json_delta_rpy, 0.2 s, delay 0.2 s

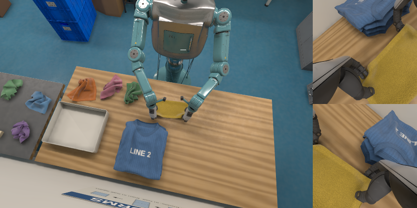R 588 -69 817, -44 10 -89, 90 3 -44, 36, tips 15 21 124, 21 73 125, 4 73 125. L 563 140 817, -44 -8 -90, -90 5 43, 36, tips 15 -21 124, 21 -72 125, 4 -72 125. Base. Camera 980 18 1982, -36 -8 -93, -19 98 -1

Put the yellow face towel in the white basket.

{"right": {"position": {"x": 3.5, "y": 0.1, "z": 5.9}, "rotation": {"roll": 0.0, "pitch": -1.0, "yaw": 0.0}, "grip": 0.42}, "left": {"position": {"x": 2.2, "y": -0.2, "z": 6.0}, "rotation": {"roll": 0.0, "pitch": -0.5, "yaw": 0.0}, "grip": 0.41}}
